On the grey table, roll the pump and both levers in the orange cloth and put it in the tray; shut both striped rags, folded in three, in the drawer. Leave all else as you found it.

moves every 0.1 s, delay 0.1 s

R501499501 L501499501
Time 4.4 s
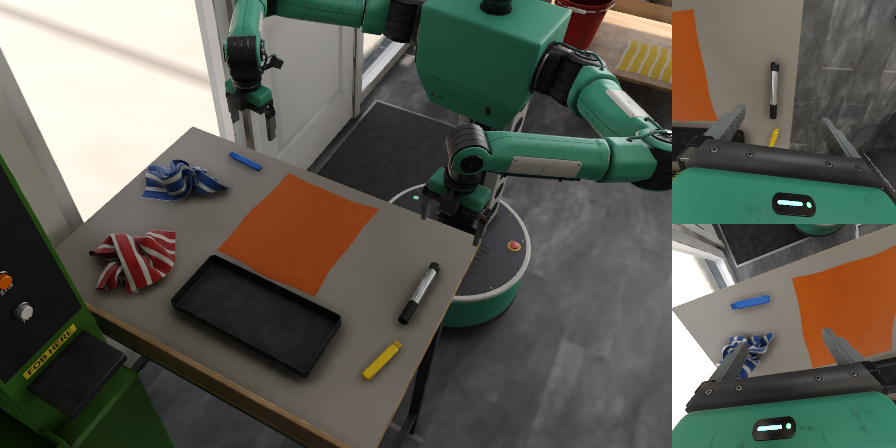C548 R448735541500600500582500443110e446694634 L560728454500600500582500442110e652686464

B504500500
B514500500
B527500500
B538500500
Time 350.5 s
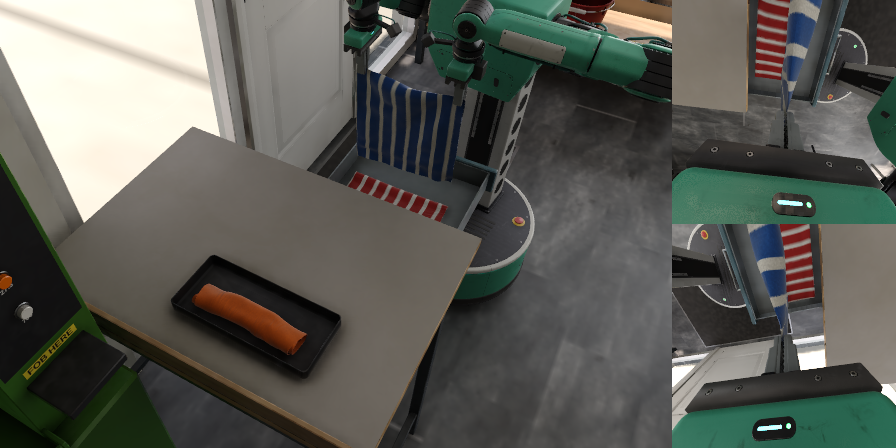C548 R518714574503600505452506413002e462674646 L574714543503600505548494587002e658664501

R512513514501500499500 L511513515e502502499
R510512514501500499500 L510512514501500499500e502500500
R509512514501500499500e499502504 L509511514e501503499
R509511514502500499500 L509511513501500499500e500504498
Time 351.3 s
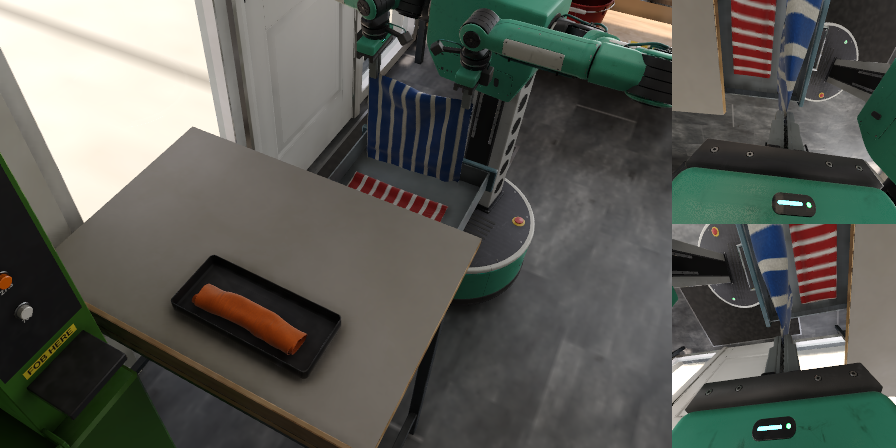C548 R525725585505599509452510413002e460677650 L582725554505599509548490587002e658666500

R507509510501500500500 L506509510
R506508510501500499500 L506508509501500499500
R505506509501500499500 L505507509
R505506508 L505506508501500500500
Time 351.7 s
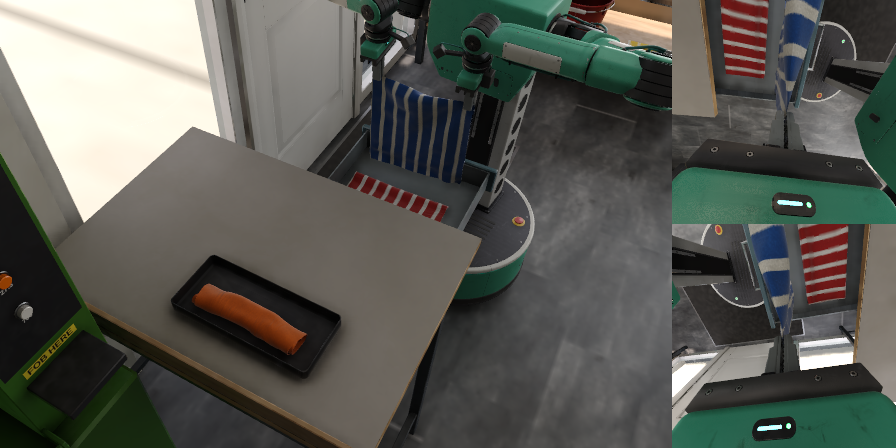C548 R528729589506599510452512413002e460679651 L584729558506599510548488587002e657668500

R505506508501500500500 L505505507501500500500
R505505507 L505505507
R504504506501500499500 L504504507501500499500
R503504506 L503504507
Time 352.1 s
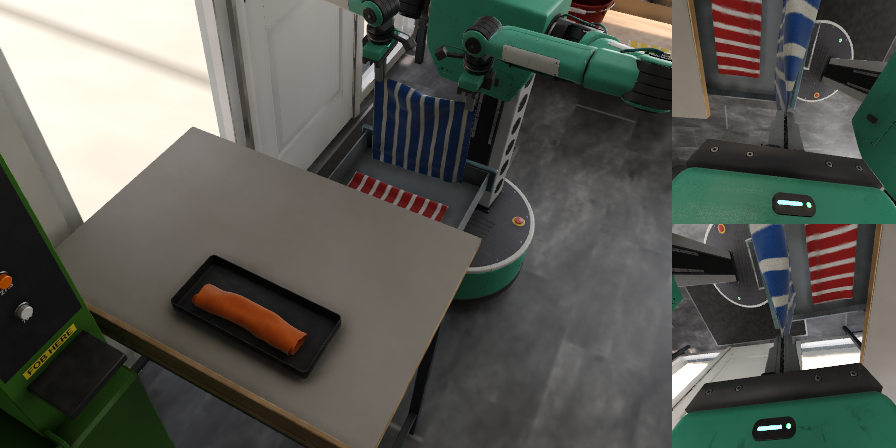C548 R529731591506599511452513413002e460680651 L585731560506599511548487587002e657668500

R503503506501500500500 L503503506
R504502505 L503503505
R504502504 L503502504
R503501503 L503502503
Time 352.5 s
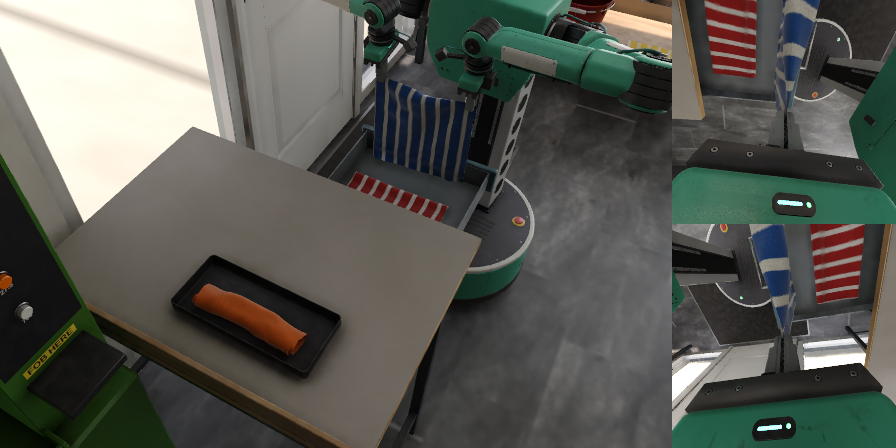C548 R530733594506599512452514413002e459681651 L586733563507599512548486587002e655669499

R502501503 L502501503
R502501503 L502501503
R502501503 L502500503
R502500503 L502500503
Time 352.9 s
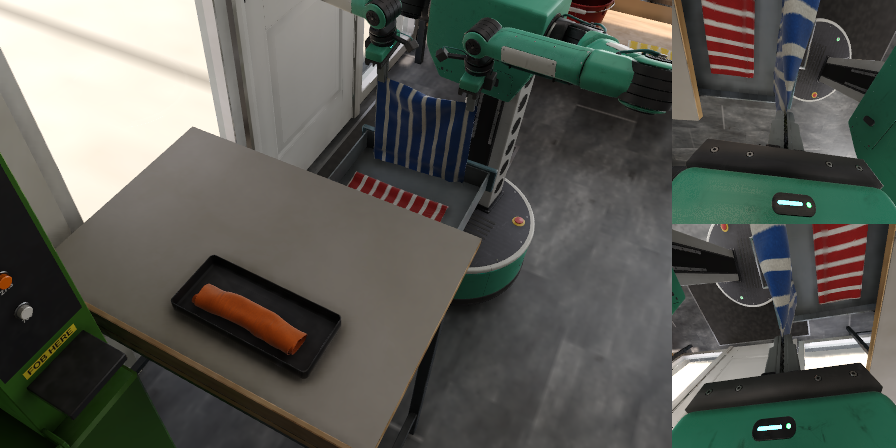C548 R531734595506599512452514413002e459681652 L587734564507599512548486587002e655669499

R501500502 L502500502
R501500502 L502501502
hold
hold
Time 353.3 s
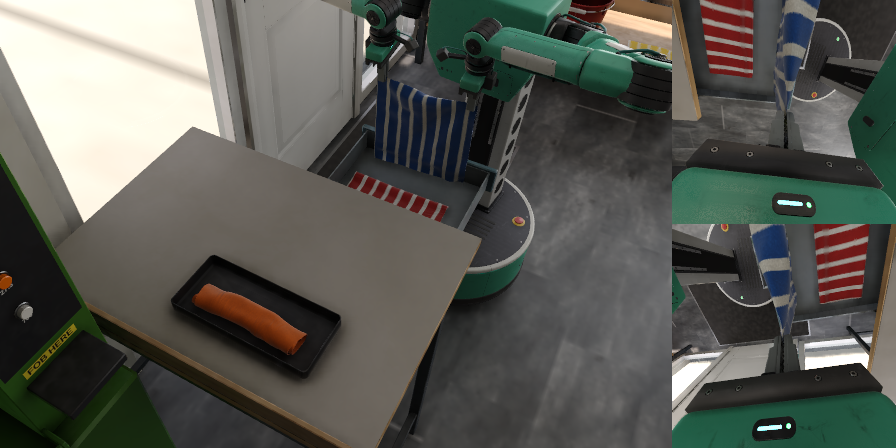C548 R531734595506599512452514413002e459681652 L587734564507599512548486587002e655669499

hold
hold
hold
L500499501
hold
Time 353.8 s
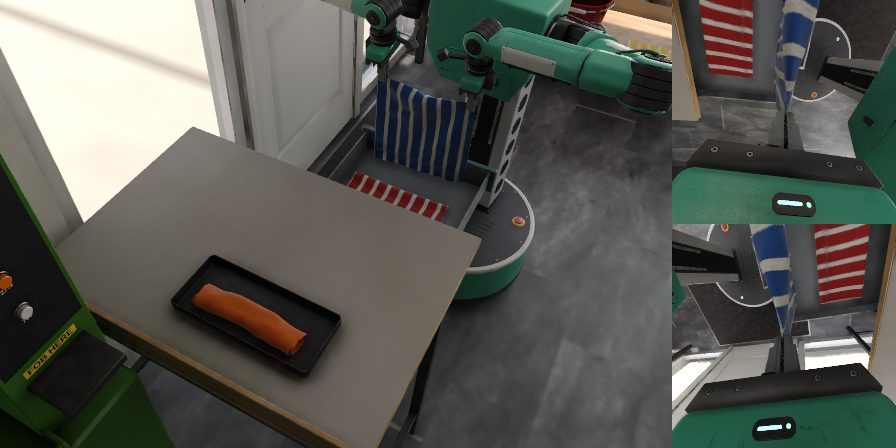C548 R531734595506599512452514413002e459681652 L587734564507599512548486587002e655669499

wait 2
R501500501
R501500502 L501500501501500500500
L502501502
R502499502501500499500 L502502503
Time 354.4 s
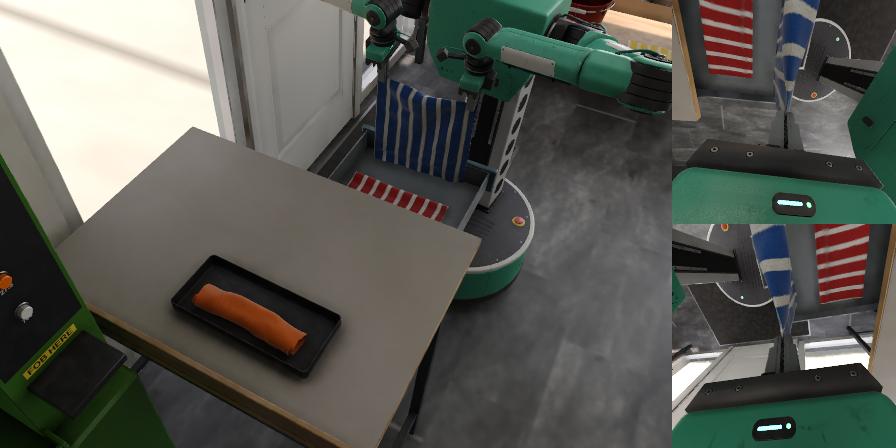C548 R531735596506599512452514413002e459681652 L587734564507599512548486587002e655669499

R503499503 L502502503
R503499504 L502502503501500500500
R503499504 L503502503
R503500504501500500500 L503502504e500499500
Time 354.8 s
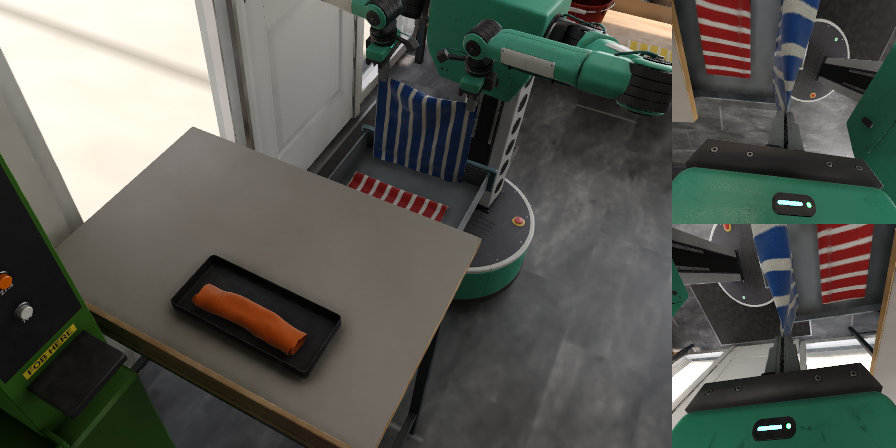C548 R532734597507599513452515413002e459682652 L588736566507599513548485587002e655670499

R503500505 L503502505500500499500e497497501
R503500505 L503503505
R503500505 L503503504501500500500
R503500504501500499500 L503503504
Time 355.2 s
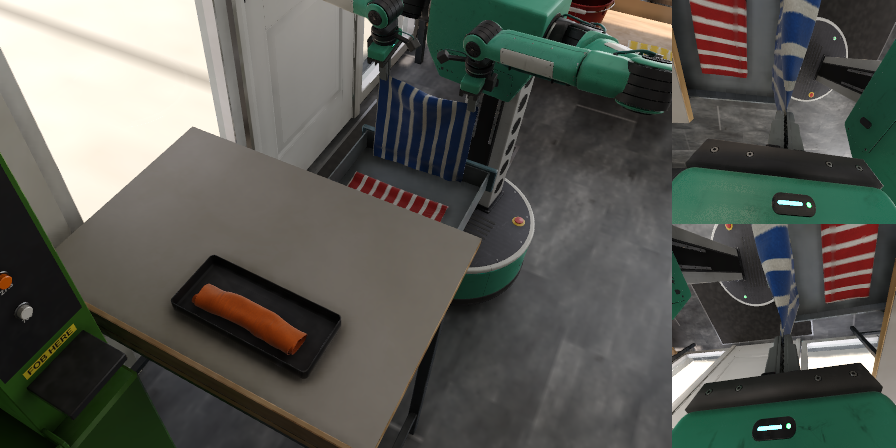C548 R533735599507599514452516414002e459682653 L589737567508599514548484587002e654670499

R503499504 L503502504
R502499503e501497501 L502502503
R502500503 L502502503500500499500
R503500503 L502502503
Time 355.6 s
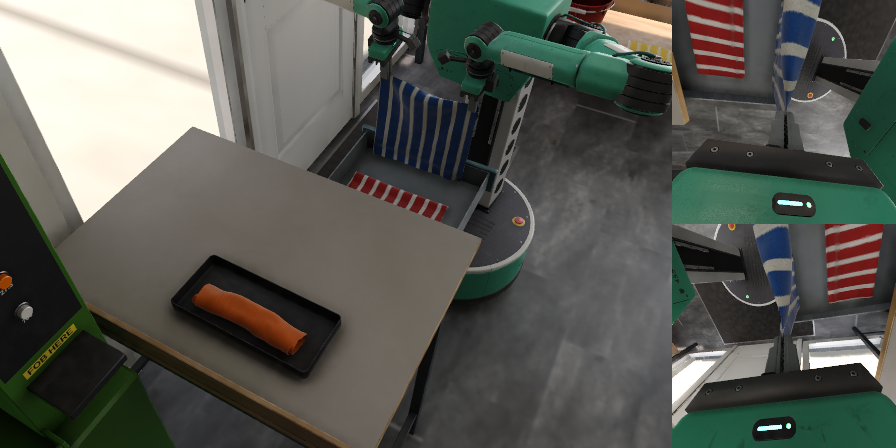C548 R533735600508599515452517414002e459681653 L589738568508599514547484586002e653670499

R502500503 L502502502
R502500502 L501501502501500500500
R502500502 L501501502
hold
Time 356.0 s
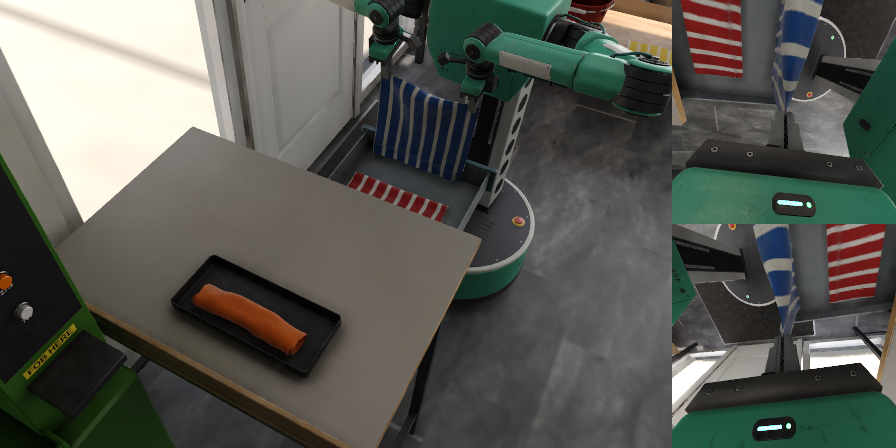C548 R534735601508599515452517414002e459681653 L590739569508598515547483586002e653670499

L502500501
hold
R501500501
hold
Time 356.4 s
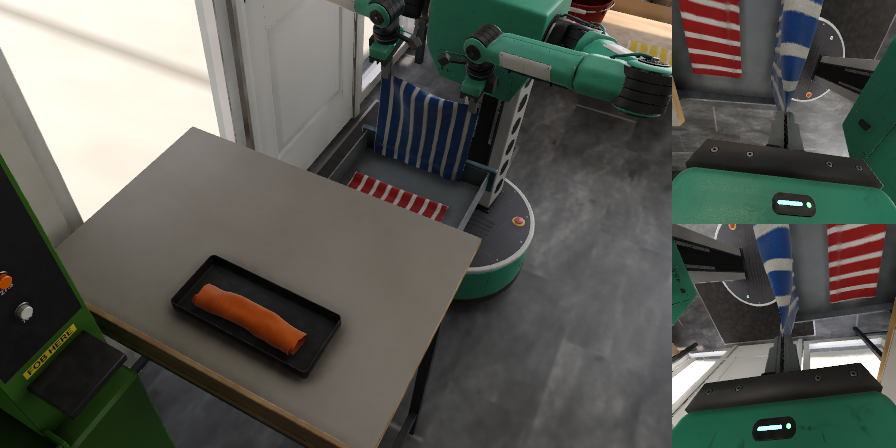C548 R534735601508599515452517414002e459681654 L590740569508598515547483586002e653671499

hold
hold
hold
hold
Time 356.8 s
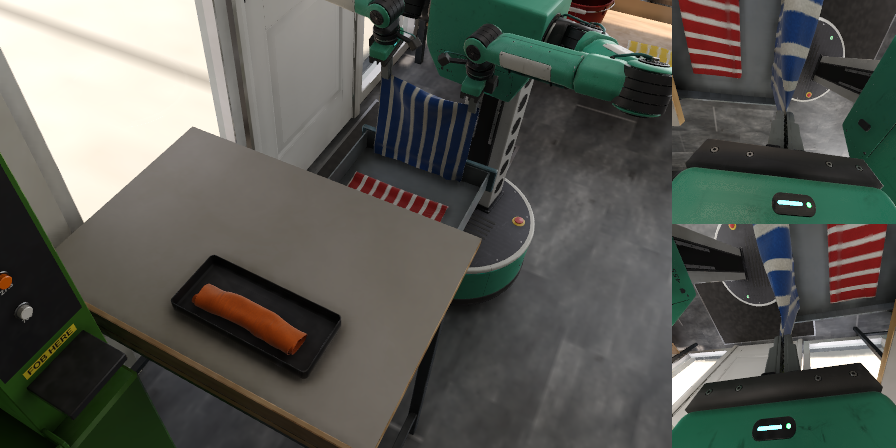C548 R534736601508599515452517414002e459681654 L590739569508598515547483586002e653671499

hold
R500499500 L500500500
R500500498 L499501499
R499500497 L499501497
R499501497 L499501496
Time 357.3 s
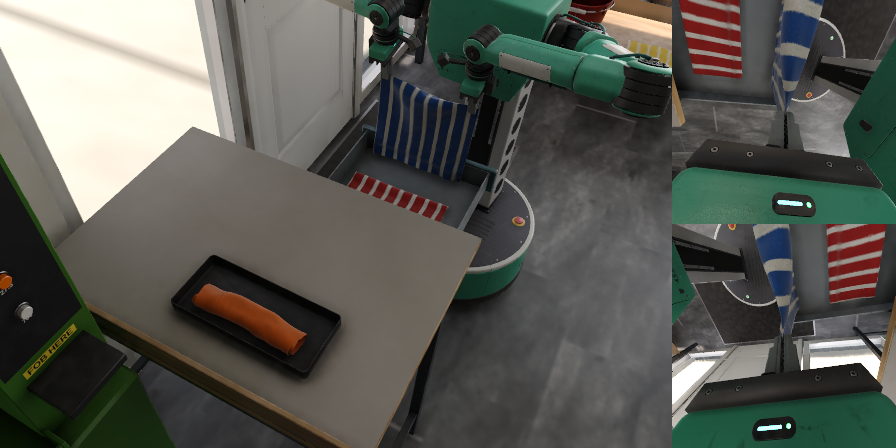C548 R533736600508599515452517414002e459681653 L590740569508598515547483586002e653671499

R499501496 L499501497499500501500
R499501496 L499501497
R499501496 L499500496
R498501496499500501500 L499501496
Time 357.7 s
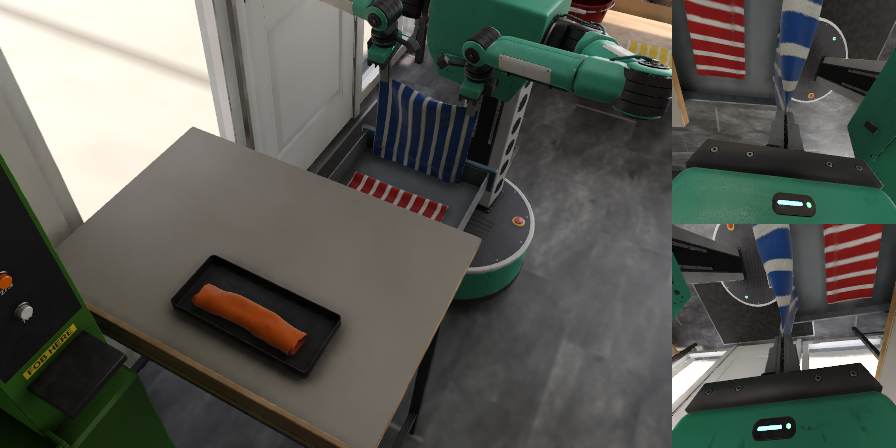C548 R533736598508599515452517414002e459682652 L589741567508599514548484586002e653671498

R498500495 L499501495499500500500
R498500495 L498501495
R498501495499500500500 L498501495499500501500
R498501495 L498501495499500501500
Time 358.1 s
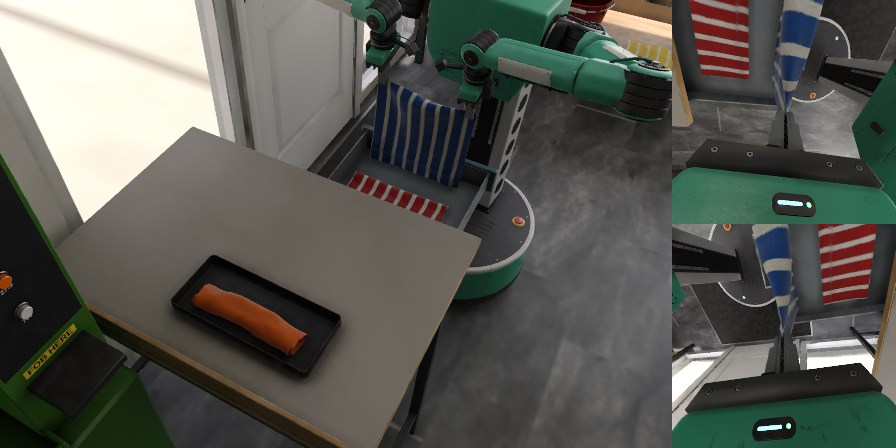C548 R531737596507599514452516414002e459682652 L588741565508599514548484587002e653672498

R498501494499500501500 L498501495
R497501494499500501500 L497501494499500500500
R497501494 L497501494499500501500
R497501494499500501500 L497501495499500501500
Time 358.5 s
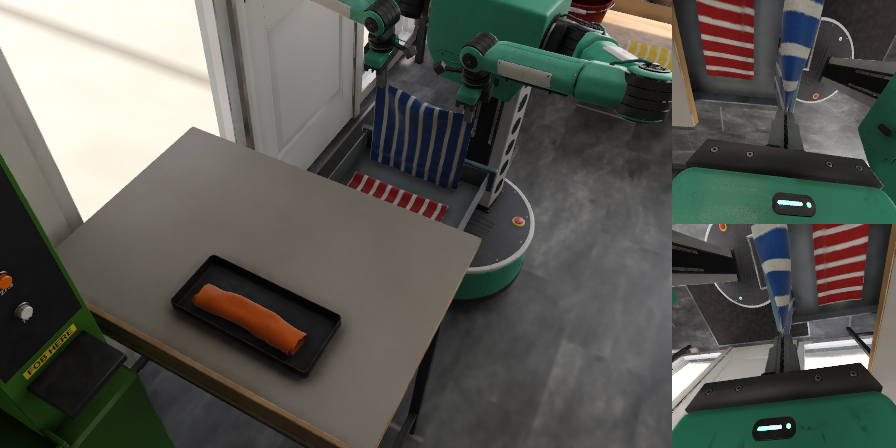C548 R530738593507599512452514413002e459683651 L586742562507599512548486587002e654673498

R498501494 L498501495499500501500
R498501494499500501500 L498501494
R497501494 L498501493499500501500
R497501494498500500500 L497501493498500501500
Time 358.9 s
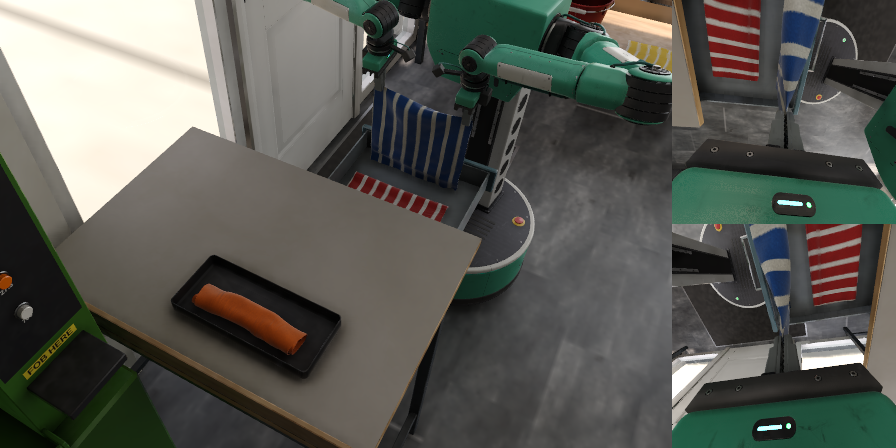C548 R528739590505599511452512413002e459683649 L585743559505599511548488587002e655674497

R498501494 L497501494e499498501
R498500494499500501500 L497501495499500500500
R497501494499500501500 L497501494499500500500
R497501493499500501500 L498501493499500501500
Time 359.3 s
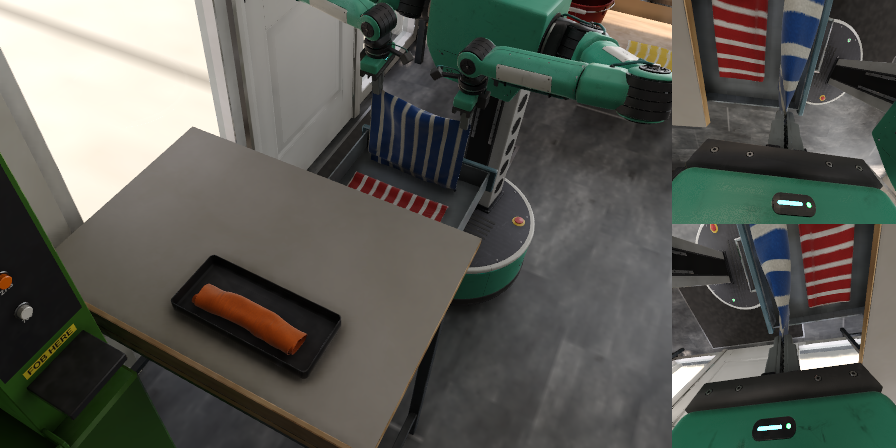C548 R527739587505599509452510413002e459684648 L583743556505599509548490587002e655674497

R497501493499500501500 L497501493498500501500
R497501493498500501500e501498498 L497501493
R497501493 L497501493499500501500
R497500494 L498501494499500501500
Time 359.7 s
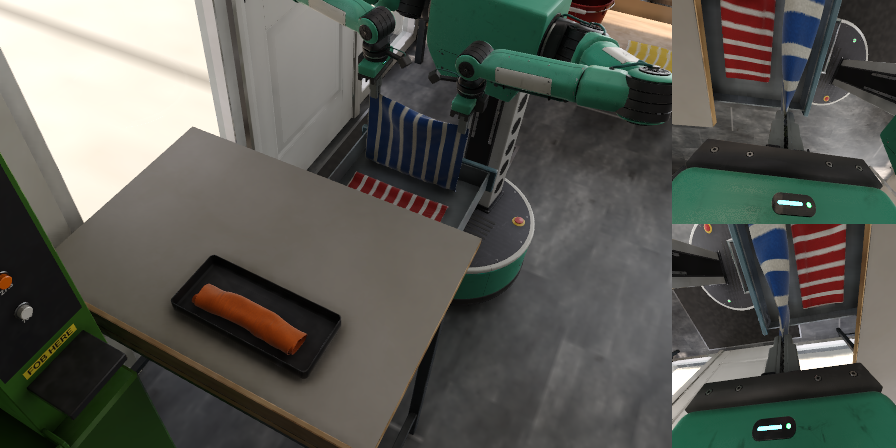C548 R525740584504600507452508413002e459684648 L581744553504600507548492587002e655674497

R498500495499500501500 L499501495
R498500496 L499500496499500500500
hold
L500499500
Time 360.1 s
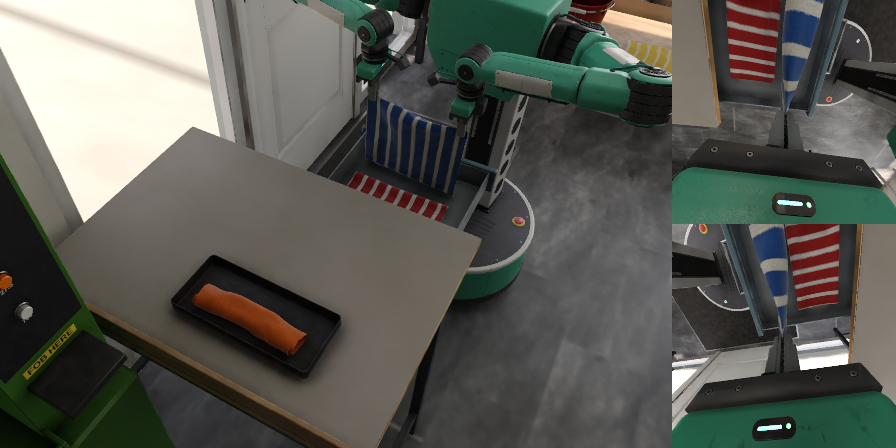C548 R524741582503600506452507413002e459684647 L581745551503600506548493587002e655675497

hold
hold
L501500501
hold
